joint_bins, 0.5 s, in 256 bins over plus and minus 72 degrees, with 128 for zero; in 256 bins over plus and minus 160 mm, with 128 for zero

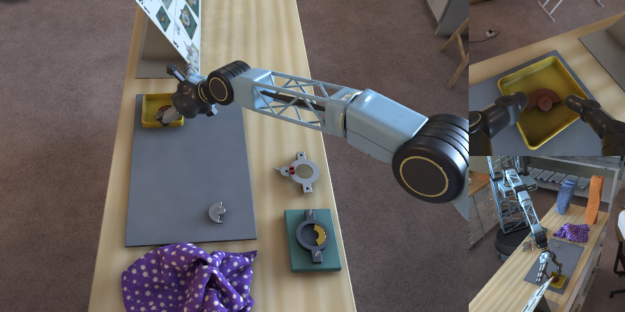R joints 8 78 4 32 7 25 69, 1198 -115 49, 72 1 -69, 8 -99 7, 49, tips 0 -38 176, 30 124 158, 0 35 178, -30 120 161. Torso joints 479. Camera 583 498 952, 33 -51 -80, -83 -56 2

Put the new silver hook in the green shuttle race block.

128 122 127 134 128 128 129 83 128 128 128 128 128 128 128 128 128 128 129 127 128
